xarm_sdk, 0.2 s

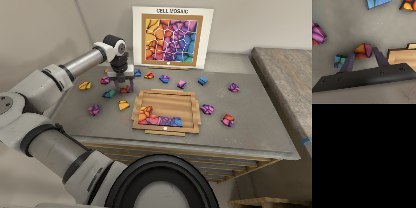R 710 203 40, 0 0 -100, 18 -98 0, 57. Base. Head 5 53. Camera 244 7 547, 60 5 -80, 9 -100 0
arm.set_servo_cartesian([710.3, 202.6, 40.0, 179.8, -0.2, 10.2])
arm.set_gripper_position(437)
base.move(0.0, 0.0, 0.0)
head.move(5.2, 53.1)

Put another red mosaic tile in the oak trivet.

arm.set_servo_cartesian([711.4, 202.6, 39.6, 179.7, -0.2, 10.2])
arm.set_gripper_position(311)
base.move(-0.1, -0.1, 0.0)
head.move(5.1, 53.0)
